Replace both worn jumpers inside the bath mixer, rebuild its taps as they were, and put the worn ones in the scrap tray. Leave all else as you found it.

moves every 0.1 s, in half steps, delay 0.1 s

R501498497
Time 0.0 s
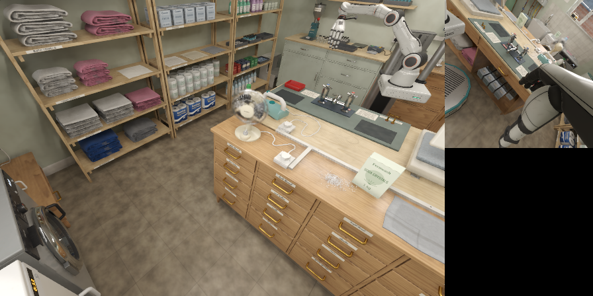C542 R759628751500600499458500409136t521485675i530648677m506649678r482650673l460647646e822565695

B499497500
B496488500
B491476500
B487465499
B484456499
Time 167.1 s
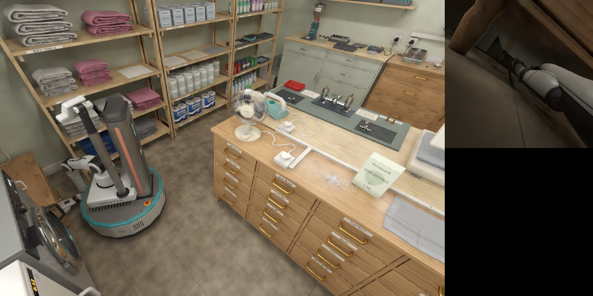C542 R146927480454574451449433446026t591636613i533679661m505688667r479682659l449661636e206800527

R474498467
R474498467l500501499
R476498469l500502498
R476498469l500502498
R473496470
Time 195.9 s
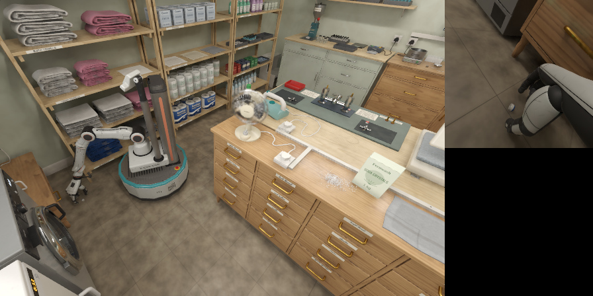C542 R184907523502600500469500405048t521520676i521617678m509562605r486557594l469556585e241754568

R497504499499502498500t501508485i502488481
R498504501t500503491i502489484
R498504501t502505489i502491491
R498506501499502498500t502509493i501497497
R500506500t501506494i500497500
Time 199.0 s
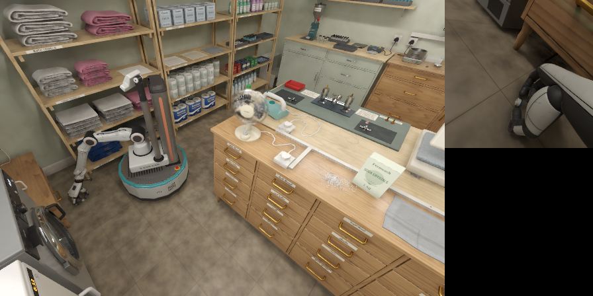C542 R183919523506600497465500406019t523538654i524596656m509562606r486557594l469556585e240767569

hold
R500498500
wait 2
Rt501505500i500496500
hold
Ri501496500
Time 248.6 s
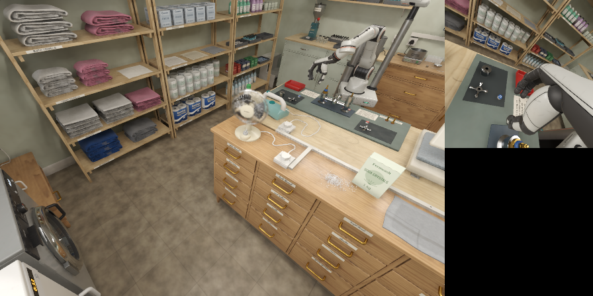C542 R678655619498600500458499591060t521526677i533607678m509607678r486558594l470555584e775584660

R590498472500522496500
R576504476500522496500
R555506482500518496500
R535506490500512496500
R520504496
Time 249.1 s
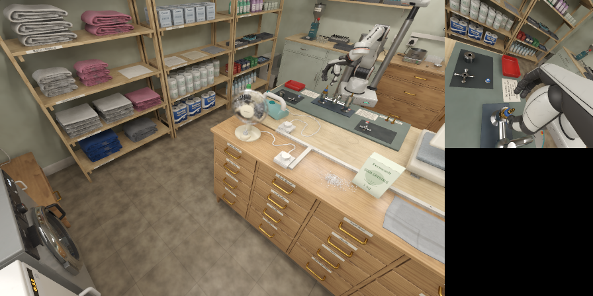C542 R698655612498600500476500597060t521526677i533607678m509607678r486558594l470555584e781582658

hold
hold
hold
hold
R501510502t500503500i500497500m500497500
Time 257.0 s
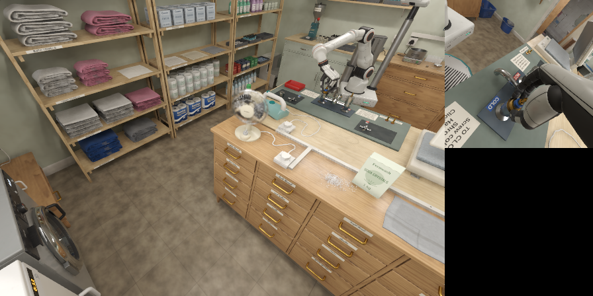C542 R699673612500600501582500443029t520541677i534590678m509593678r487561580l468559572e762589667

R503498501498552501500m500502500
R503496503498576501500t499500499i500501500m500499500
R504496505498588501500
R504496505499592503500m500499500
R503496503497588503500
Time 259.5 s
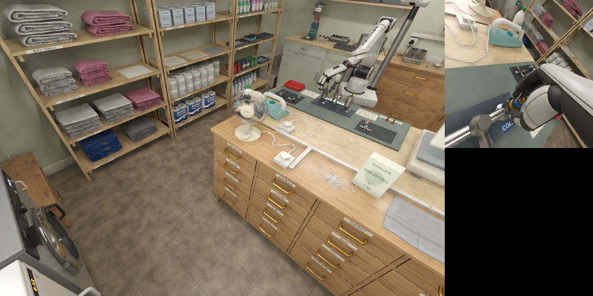C542 R700672612500600498402500522034t521539676i534594678m509594678r486557594l469555584e803573683

R499502498502596499500
R500502500504598498500
R500502500503600497500
R499502498500604496500
R500502500500604496500
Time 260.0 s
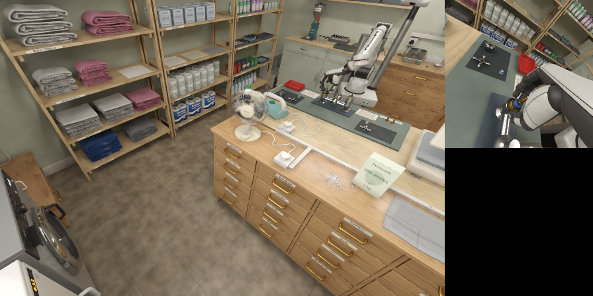C542 R699672612498600499460500592034t521539676i534594678m509594678r486557594l469555584e786579662

R502502499500600496500
R501502502500600496500
R501502502500602496500
R501502502498604496500
R501502502497600499500
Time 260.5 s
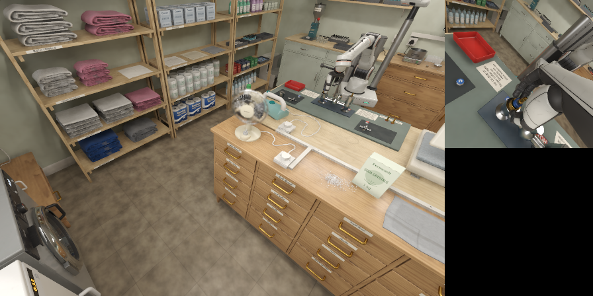C542 R699672612499600501552500585034t521539676i534594678m509594678r486557594l469555584e766594649

R501500502497594499500
R503500501497582497500
R503498501497566497500
R501498502497548499500
R501498502497526499500
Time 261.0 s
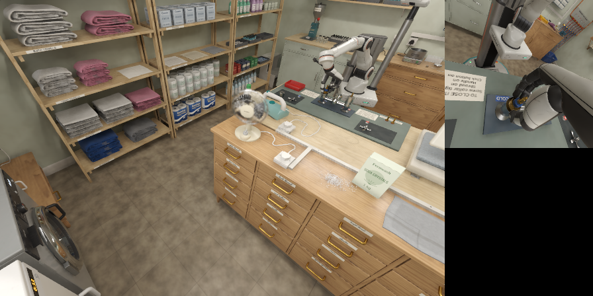C542 R699673612500600502597500525034t521539676i533594678m509594678r486557594l469555584e756599653

hold
R503496501
hold
R503498501498500501500t500502500i500499500m500497500
Rt500504500i500496500m500495500
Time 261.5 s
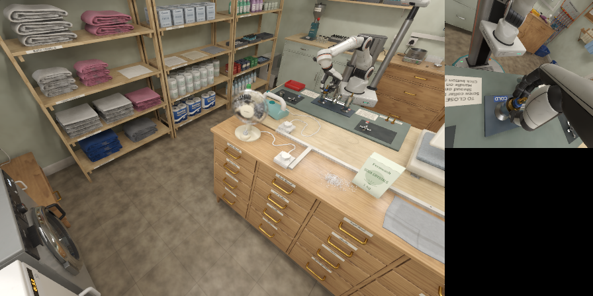C542 R699673612500600501598500518034t521539676i534594678m509594678r486557594l469555584e755598654

R502498504m500495500
Rt500503500i500496500m500495500
R502498504500498500500t500498500i500501500m500495500
Rt501506498i499497499m500497498r500500499l501500499
R501498502500496500500t502515496i499493498m500494497r500500496l501501497
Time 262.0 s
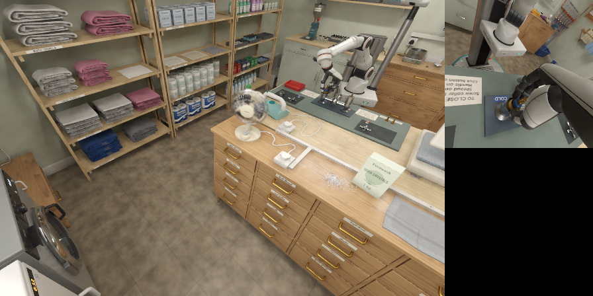C542 R699673612500600500598500519028t521541676i534592678m509589679r486557594l469555584e755598655

R501498502500494500500t502522494i499489497m499490495l501501496
R503498501500488500500t501514497i499493498m500493497r500500496l501501496
R503498501500476500500m500493497r500500496l501501496
R503498501500460500500r500500496
R503498501501438502500t501515496i499493498m500492497r500501496l500501497
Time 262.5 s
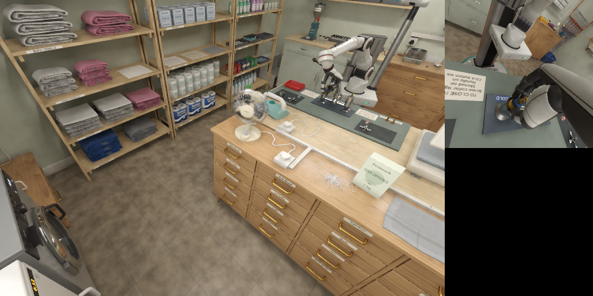C542 R699673612500600500594500533025t521543676i533590677m509588678r486557588l470557579e756599653

R503498501501418502500t501518495i499491498m499491497r500501496l500501497
R503498501503406501500t501519494i499490497m499490496r499501496l500501497
R501498502503400501500r499501496l500501497
R501498502503398501500m500490496l500501497
R501498502501400502500
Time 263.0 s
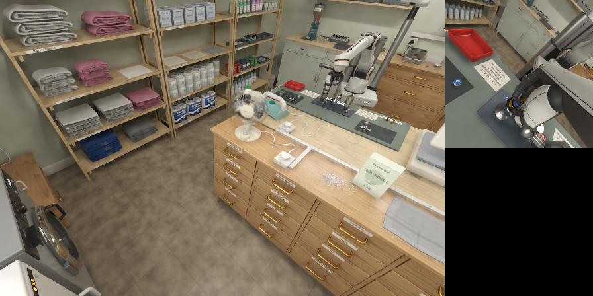C542 R700673612500600499540501592024t521544676i534590677m508588678r486558582l470558574e765594649

R501496502501398502500r500502498l500501499
R501496502501398502500
R500498500501398502500
R500496500500398504500r499502499
R501496502499402503500
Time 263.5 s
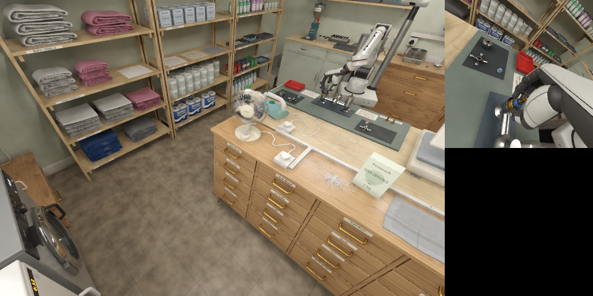C542 R700673612502600500446501584024t520544676i534590677m508588678r486560580l469560572e784581661

R501498502499402503500
R500498500499404503500
R501498502497406503500
R501498502496416502500
R502498499496428502500
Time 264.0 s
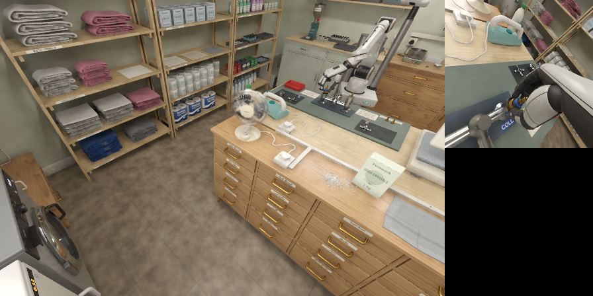C542 R700673613501600501400501507024t521544676i534590677m508588678r485561579l469560572e802574681

R502498499498442501500
R502498499498452501500
R500498500497458499500
R500498500497462499500
R502498499497466499500
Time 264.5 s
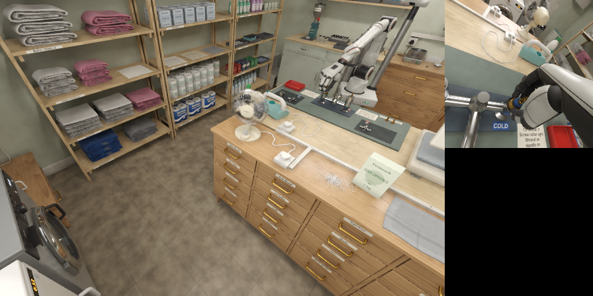C542 R700673613500600502410501457024t520544675i534590677m508589678r485561579l469560572e807573687

R502498499497468499500
R502498499497468499500
R502498499497466499500
R502498499499464498500
R502498499499460498500
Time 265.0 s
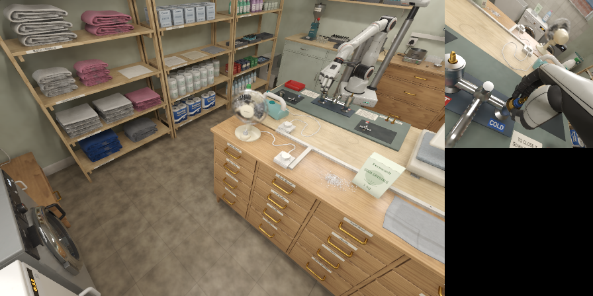C542 R700673613499600501429500430024t520544675i534590677m508589678r485561579l469560572e806573687

R502498499499456498500
R502498499499450498500
R502498499499444498500
R502498499499436498500
R502498499499428498500
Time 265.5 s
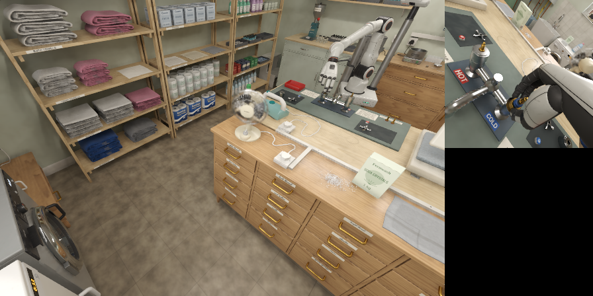C542 R699673613499600501469500405024t520544675i534590677m508589678r485561579l469560572e798574683

R502498499499424498500
R502498499501416497500
R502498499501410497500
R502498499503408497500
R502498499503412497500
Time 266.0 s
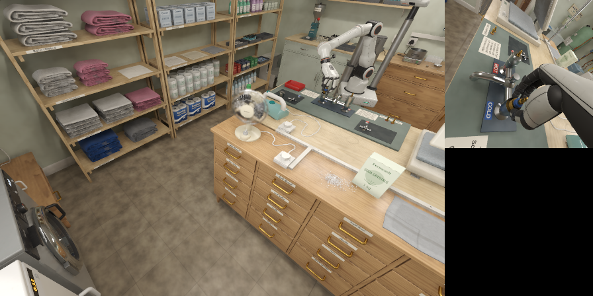C542 R699672613498600499545500411024t520544676i534589677m508588678r485561579l469560572e777580676

R502498499503422497500
R503498501503440497500
R504498500504464498500
R504498500504486498500
hold
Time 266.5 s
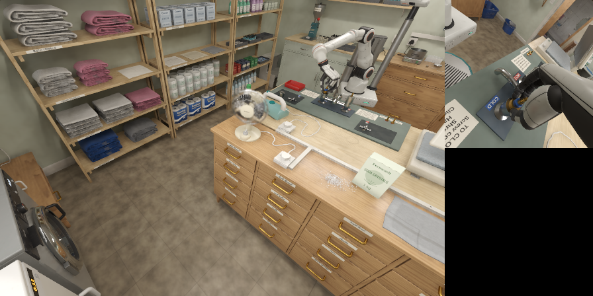C542 R699672612500600499585500448024t521543676i534589677m508588678r485561579l469560572e762589667

R503498501
R503498501500500500500
hold
hold
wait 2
R503498501503502501500t501510498i499495499m500496499
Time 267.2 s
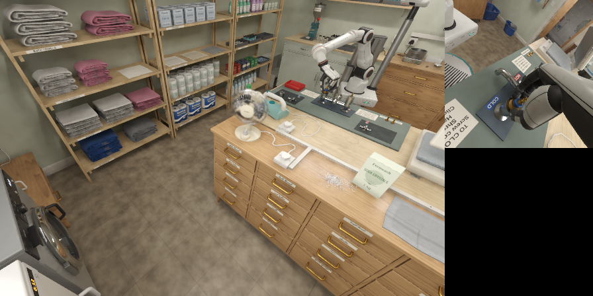C542 R699672612500600499586499449024t521543676i534589677m508587678r485561579l469560572e761589667

R505498502503504501500t500499500i500499500m500499500
R503498503503508501500i500501500m500501500
R503498503501514502500t500499500i500502500m500502500
R502500504500526500500t501499500i500503500m500503500r501500500l499500500
R502500504500540500500
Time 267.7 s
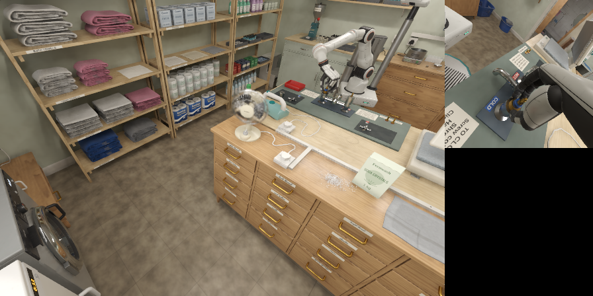C542 R699672612500600500581500441029t520540676i534591677m508589678r485561579l469560572e762588667

R502498504501562502500i500501500
R503498503499580503500
R504496505499590503500t500500499r499500500l501500500
R502496506499592503500
R503496503497588503500
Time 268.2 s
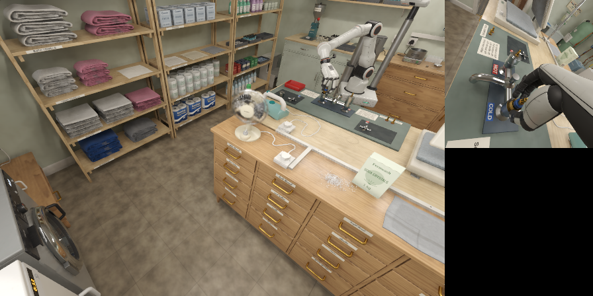C542 R700673612502600501526501404031t521539676i534592677m508591678r486561579l468560572e776580676

R503498503498584505500t500501500
R502498504500576504500
R501498502500568504500
R501498502500560504500m500499499
R501498502500554504500
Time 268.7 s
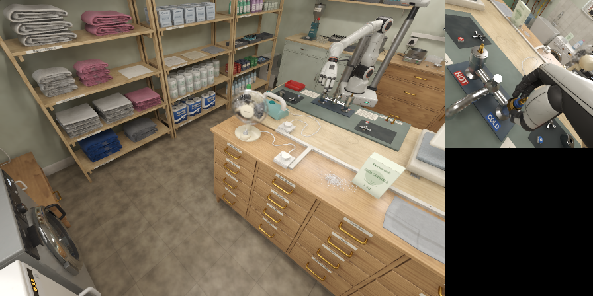C542 R700673613502600500456501410031t521540675i534592677m508592678r486561579l468560572e797574683

R501496502500548504500
R501496502501542502500
R500498500501540502500m500498499
R500498500501536502500
R502498499501534502500i500499500
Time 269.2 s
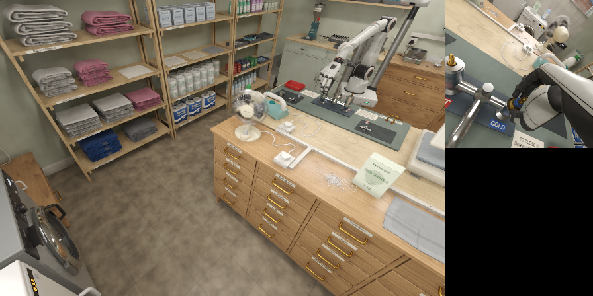C542 R700673613502600500423501437031t521540675i534592677m508592678r486561579l468560572e806573686

R500498500501534502500
R500498500501536502500
R501498502501538502500m500498500
R502498499503542501500
R502500499503546501500
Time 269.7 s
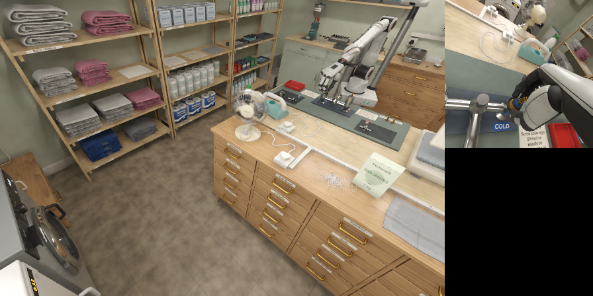C542 R700672613501600499406501467030t521540675i534592678m508592678r486561579l468560572e807573688

R500500500503556501500
R500498500501564502500
R499498498500576500500m500498499
R499500498502588499500
R499500498504596498500
